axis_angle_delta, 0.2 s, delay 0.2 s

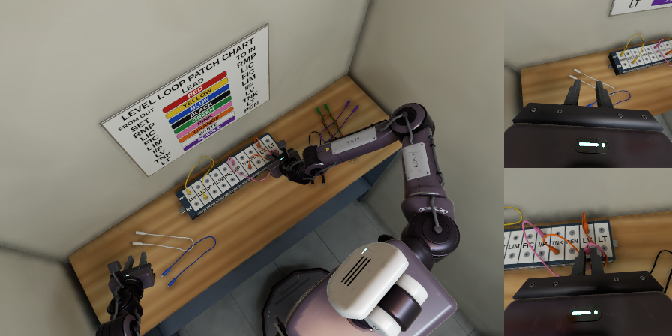R 579 -169 92, 72 0 -70, 0 -100 0, 9. L 497 384 237, 67 -24 -70, -34 -94 0, 29. Base. Camera 140 148 1319, 34 -17 -93, -57 -82 -5

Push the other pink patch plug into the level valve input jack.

right position: 2.0 0.1 -1.4; gripper: 0.0
left position: 0.0 0.1 -0.1; rotation: -0.61 0.79 0.01 0.1
base: 0.0 0.0 0.0
